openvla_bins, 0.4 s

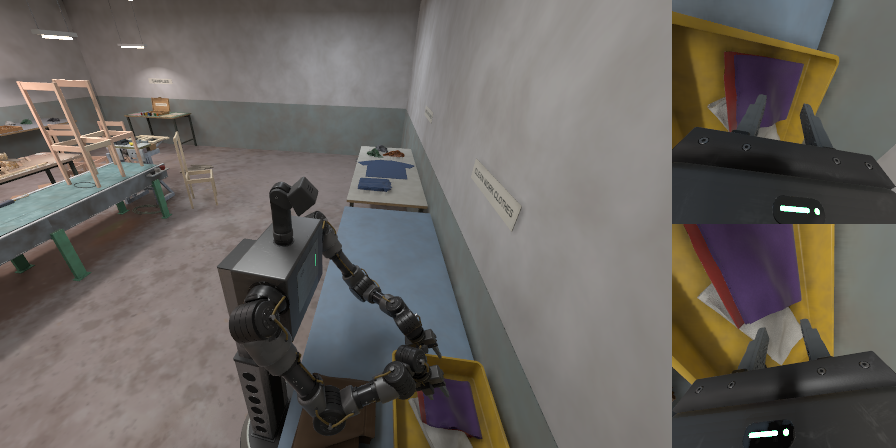R 354 590 971, 55 76 35, 82 -42 -39, 45. L 376 519 1099, 55 76 34, 82 -42 -39, 48. Base. Camera 1180, 2 -86 -50

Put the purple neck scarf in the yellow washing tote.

130 109 117 128 129 125 114 131 108 116 128 129 127 112 128 128 128
